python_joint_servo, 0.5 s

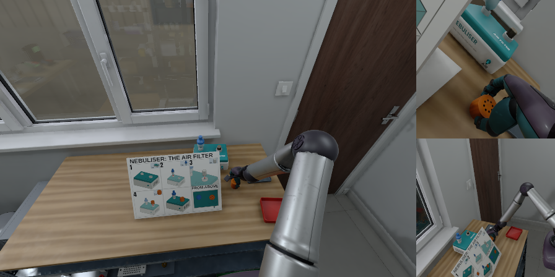R joints 32 61 24 97 14 -8 -47, 606 -71 880, -1 0 -100, 99 13 -1, 39, tips 15 19 124, 23 72 125, 6 74 125, -10 43 56, -22 42 51. Torso joints 799. Base. Camera 28 143 1695, 76 -9 -64, -11 -99 0
arm.servo_j([0.550, 1.058, 0.419, 1.694, 0.251, -0.139, -0.827])
arm.gripper.move(0.039)
arm.move_thumb(0.015, 0.019, 0.124)
arm.move_index(0.023, 0.072, 0.125)
arm.move_middle(0.006, 0.074, 0.125)
arm.move_ring(-0.010, 0.043, 0.056)
arm.move_little(-0.022, 0.042, 0.051)
torso.move(0.799)
base.move(0.000, 0.000, 0.000)

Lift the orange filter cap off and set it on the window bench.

arm.servo_j([0.535, 1.034, 0.405, 1.704, 0.272, -0.138, -0.813])
arm.gripper.move(0.045)
arm.move_thumb(0.015, 0.015, 0.124)
arm.move_index(0.024, 0.077, 0.125)
arm.move_middle(0.006, 0.078, 0.125)
